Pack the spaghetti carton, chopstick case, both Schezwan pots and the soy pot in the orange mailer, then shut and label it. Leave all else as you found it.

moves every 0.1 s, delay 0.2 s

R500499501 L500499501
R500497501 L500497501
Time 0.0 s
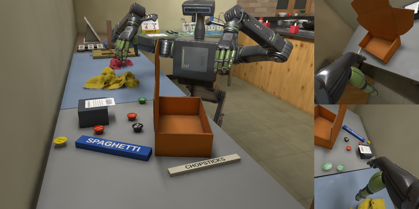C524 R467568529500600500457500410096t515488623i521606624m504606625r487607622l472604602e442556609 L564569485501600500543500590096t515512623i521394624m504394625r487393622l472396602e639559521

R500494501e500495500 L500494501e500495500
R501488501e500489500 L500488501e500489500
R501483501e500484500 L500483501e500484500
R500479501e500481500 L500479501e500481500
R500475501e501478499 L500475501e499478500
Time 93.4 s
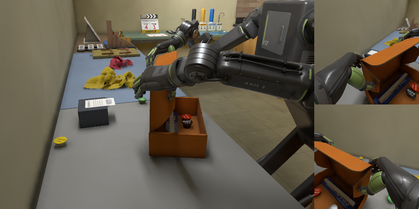C524 R503567471490582443405475481063t516508625i521586625m504586625r488587622l472588609e565573561 L499567408499581558591525466063t517493625i521414626m504415625r488413622l472410609e595544354

R522512500496498516500 L522511499507502515500t500499500
R520514499497497515500t501499500 L520513499505502514500
R519515500498497514500t501499500 L518515500503503513500
R518516500497497514500 L517516500504503513500t500502500
R517517500497497513500t500498500 L517517500505504513500e517530510
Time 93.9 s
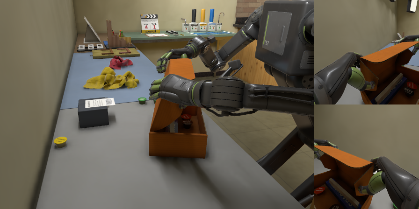C524 R514572470472571435417449479062t516509625i521586625m504586625r488587622l472588609e581584567 L510572407482571568579552466061t516490624i521414626m504415625r488413622l472410609e610551351

R514517500497497512500 L514517500505504511500e513536515
R510515500496497510500 L511515500504503509500t500502500e509534517
R506509501 L506509500502502505500t501502500e505521512
Rt501498500 L502503501501501502500t500503500e501507505
R500500501500500500500t501497500 L501500502e500501501
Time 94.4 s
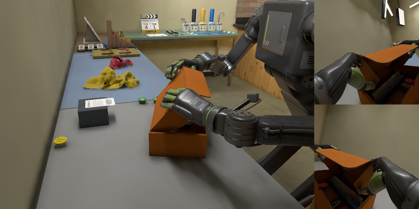C524 R521580469461560430432430477062t515509624i521586625m504586625r488587622l472588609e596591569 L517580407472560575563570467062t515491624i521414626m504415625r488413622l472410609e618566356

hold
Lt501502500
R502498501503498497500t500488500i500510500m500510500r500509500l500508497 L501497501495502496500t501510500i500493500m500492500r500493500l500495498e497493496
R503494503512494487500t501476497i500520499m500520500r500520500l500513494 L503494500484506487500t501512500
R503492504520492478500t501476496 L504491499476508480500t502511499i500494500e480455480
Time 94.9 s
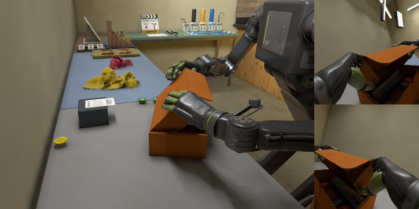C524 R522581469461559430433429477064t515507624i521586625m504586625r488587622l472588609e597591570 L518581407472559575562571467063t515492624i521414626m504415625r488413622l472410609e618567357

R504492505523495474500t502481494l500509495 L505490499474505477500t502506499i500498500e478457485
R507492503522499474500t500497499l500503498 L507492500475501477500t501500500m500501500r500504500l500502501e479469493
R508492501519501476500t499505502m500501500l500501500 L508494502479498479500t499492502i500505501m500503500r500505500l500503501e478481499
R506493500516503478500 L505495500483497483500t499490502i500506501l500503501e479488502
R504494500513503481500t499505502 L500495493491497492500r500502500
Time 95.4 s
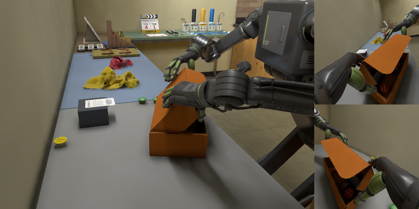C524 R524579471495587451416469455096t516480620i521606624m504606625r488607622l472603603e571571574 L520578405503588548576529441085t516505624i521404625m504406625r487407622l473407608e609549351

R503494499511502484500l500502499 L495494484497497502500t500496500
R502494498510502486500 L494494476500496509500t500498500
R501493498509503487500 L494494471500496512500t500498500i500503500m500499500r500495500l500495498
R502494498508505488500 L494495470500497513500t500505499i500498499m500497500
R502495498507507489500 L495496471501497513500r500495500
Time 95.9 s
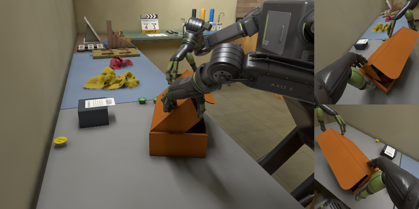C524 R527576471525593472411510456096t515487623i521606624m504607625r488607622l472604602e557560563 L520576398509593534581513443070t515495626i521409626m504409625r488412622l473410609e607545350

R502496497505510491500 L497498475501498511500r500498500
R503497496504514493500i500498501m500497501 L498499481500498509500
R503498495503518495500m500496501 L499499490
R503499494503520498500m500495501
R503501494502519501500m499494501
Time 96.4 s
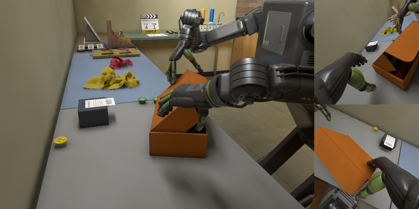C524 R528573468538590476409532474096t515488623i521607624m504610625r488607622l472605602e551555554 L516575383487593535579531447077t515499625i521407625m504407625r487406622l473405607e615542347

R503501494500516503500m499494501
R503501497500509502500i500501500
Rm499495501
hold
hold
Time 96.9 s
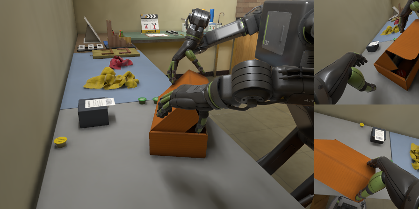C524 R528574465529590469405531502096t515488623i521605624m504607625r488607621l472605602e550556548 L516575382486593535579532448077t515499625i521407625m504407625r487406622l473405607e615542347

R500500497499501499500t500507502i500493501m499491500r500492500l500495503
R499500494500503499500t500512502i500488501m499487500r500487500l500491505
R500502495500502503500t500513501r500488500l500491505
R501505498500500507500t501500500i500494498m501487500r500487500l500490504
R502506500500499508500t501498500i500493499m501487500r500488500l500491503
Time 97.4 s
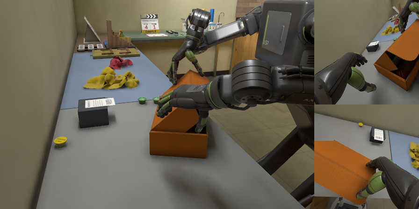C524 R527574463528591468405531505089t514493624i521595627m503600625r488599621l472598606e549556546 L516575382486593535579532448077t515499625i521407625m504407625r487406622l473405607e615542347

R502507500501499508500i500496500m501499501r500499500
R502507500501499508500i500495500
R502507501500499508500t500511502i500498500m500499500r500498500
R501506501500499509500t500512502i500498500r500498500e501500505
R501506501500500509500e501501504
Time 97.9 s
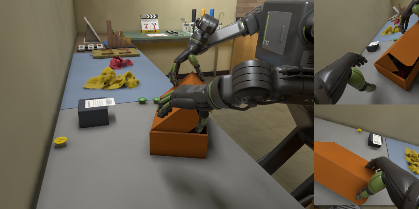C524 R527577463514594470401516504085t515490624i521586625m504595626r487593621l472588609e550557547 L516575382486593535579532448077t515499625i521407625m504407625r487406622l473405607e615542347

R500505501500500508500t500509501i500498500m500497500r500498500l501498500
R499505501500499507500i500498500m500497500r500498500l501497500
R499505501500499507500t501508501i500497500
R499504502500500506500t501509501i500497500m500497500r500498500l500498500
R499503502499500504500t501510501i500496500m500497500
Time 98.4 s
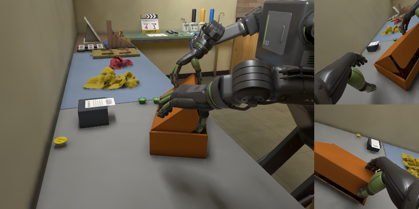C524 R527580463501596471400501503072t515499625i521584625m504588625r488589621l473585609e551558550 L516575382486593535579532448077t515499625i521407625m504407625r487406622l473405607e615542347

R500502501t500511501i500496500m500497500r500498500l500498500
Rt500512500i500496500m500497500r500498500l500498500
R499501501t501513500i500495500m500496500
R499501501500500501500t501513500i500495500m500495500r500498500l500498500
Rt501513499i500493499m500494499r500498500l500497500
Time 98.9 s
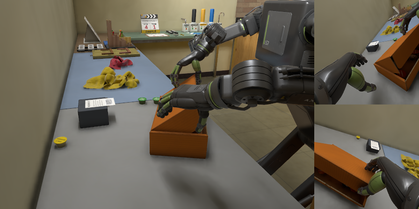C524 R527581463498595470400498503063t515504625i521580626m504586625r488586621l473582609e552559550 L516575382486593535579532448077t515499625i521407625m504407625r487406622l473405607e615542347

Rt501513499i500493499m500493499r500498500l500497500
Ri500493499r500498500l500497500
Rt502507500i500495500l500496500
Rt502503500i499497500m499495500
Rt502501500i499498500m499496500
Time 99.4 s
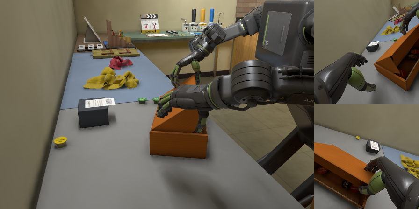C524 R527581463497596471400497503055t514510625i521576625m505583625r488583621l473578609e552559550 L516575382486593535579532448077t515499625i521407625m504407625r487406622l473405607e615542347

R502502501500500501500t502500500i500499500
R505506501500500505500t502501500m500497500
R507510501500500509500t502502500i500499500
R508513500500500511500t501503500i500500499
R507515500499500512500
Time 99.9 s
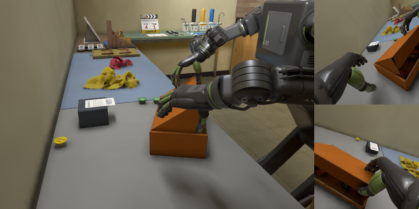C524 R527582463491595471400492503061t515504624i521577626m504584625r488583621l473576609e552560551 L516575382486593535579532448077t515499625i521407625m504407625r487406622l473405607e615542347

R507515501499500513500t500504500
R506515501499499512500
R505514501499499511500e506507503
R503511501499499509500t500504501i500500501
hold
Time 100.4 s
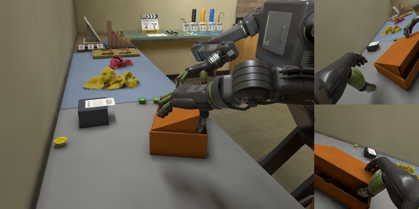C524 R530588463470590470405469502063t515502624i521577625m504583625r488583621l473576609e556565552 L516575382486593535579532448077t515499625i521407625m504407625r487406622l473405607e615542347

R500503501
Rt500508500i500499500
Rt500512500i500496499m500496500r500499500
R499501501500501498500t500511500i500498500m500497500r500500501l500502500
R500500500500502495500t500502501i500508501m500506501r500508501l499511500
R501499500500502492500t500490500i500520501m500515500r500515501l499521497
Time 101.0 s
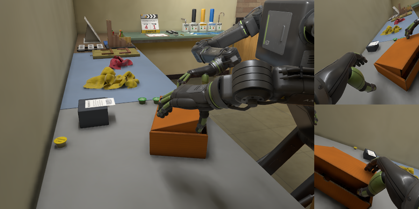C524 R531590463464588469407463502063t515502624i521577625m504583625r488583621l473576609e557566553 L516575382486593535579532448077t515499625i521407625m504407625r487406622l473405607e615542347

R501499500501502491500t501487499i500528498m500519501r500516501l500522494
R500498500501501492500t501488498m500518499r500514499
R502499500500501496500t501492498m500510500r500510499l500508496 L501498501
R505501500t500497499
R506504500i500501500l499506497
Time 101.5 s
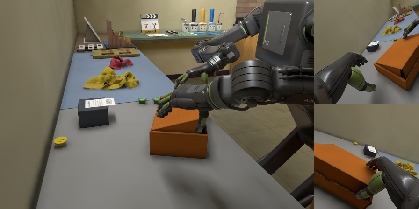C524 R531590462475592471403475505096t515490623i521603625m504603626r488601623l473598606e556566550 L516575382486593535579532448077t515499625i521407625m504407625r487406622l473405607e615542347

R506506501500501500500t500502501
R506508501
R506510500
R506512500m499497500
R506511500500501499500m499495500r499496501e502505499
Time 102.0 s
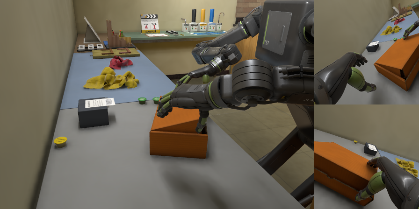C524 R534592462474592471403475506096t515487623i521606624m505609625r488609621l472605602e557568549 L516575382486593535579532448077t515499625i521407625m504407625r487406622l473405607e615542347

R506510501e501503499
R505508501m499493501r499494502
R504506501m499492502
Rm499491502r499493502
Rm499491502r499492502
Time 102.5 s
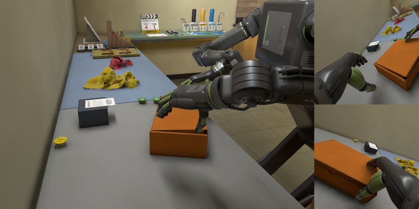C524 R535597462473592472404474507096t515488623i521606624m504611624r488611620l472605602e558570549 L516575382486593535579532448077t515499625i521407625m504407625r487406622l473405607e615542347

Rm499491502
R502503501m499491502r500493502
Rm499491502r500493502
Rm499491502
hold
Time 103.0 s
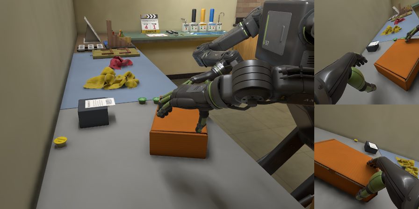C524 R535597462473592472404474507096t515488623i521606624m504607625r487606622l472605602e558570549 L516575382486593535579532448077t515499625i521407625m504407625r487406622l473405607e615542347

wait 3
Rr500497501
hold
Rm500494501
Rr501498501
hold
R502500501t499508501i500487501m500490500r500491500l500494503
R502493501t499511501i500484501m500488499r500489499l501491505
R501484501t500515501i500486501m500489500
R498475501t500512500i500488500m500488500r500489500l500494503
R491471501501500502500t500512500i500487500m500488500r500488500l500492503e489485495
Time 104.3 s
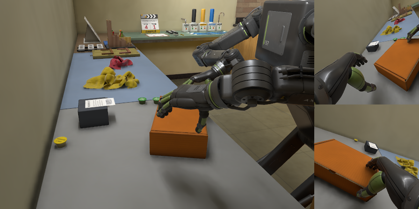C524 R536595462474592472403475507082t515497624i521592625m504596625r488596622l472598606e558570548 L516575382486593535579532448077t515499625i521407625m504407625r487406622l473405607e615542347

R478471501502500506500t500512500i500489500m500488500r500488500l500490502e487480496
R465475501504500509500t500511500i500495500m500489500r500489500l500490501e488479499
R456481502505499510500t500503500i500497500m500495500r500495500l500494500e490479503
R452488503505498510500t500502500m500496500r500495500l500494500e492482505
R451495505505498510500m500499500r500498500l500495500e494485507
